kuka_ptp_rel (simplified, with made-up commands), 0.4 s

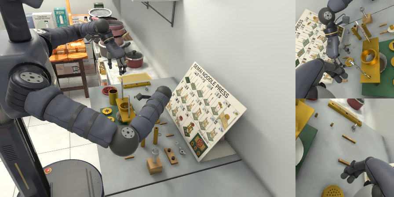R joints 65 36 -73 86 88 -57 -31, 564 -86 44, 0 0 -100, 29 96 0, 62, tips 15 8 125, 24 85 126, 6 85 126, -10 40 66, -21 39 60. L joints 75 55 -60 130 86 -73 13, 413 114 223, 0 1 -100, -50 87 1, 71, tips 15 -4 124, 24 -90 126, 7 -89 126, -10 -40 65, -21 -39 60. Torso joints 641. Base. Camera 224 -850 726, 29 76 -57, 94 -34 4

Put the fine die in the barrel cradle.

R: PTP_REL {A1 -0.03, A2 -0.01, A3 0.03, A4 -0.14, A5 0.09, A6 0.00, A7 -0.16}
R: GRIP(62.4)
L: PTP_REL {A1 -13.28, A2 10.46, A3 -0.13, A4 -3.92, A5 11.55, A6 6.74, A7 -37.73}
L: GRIP(70.9)
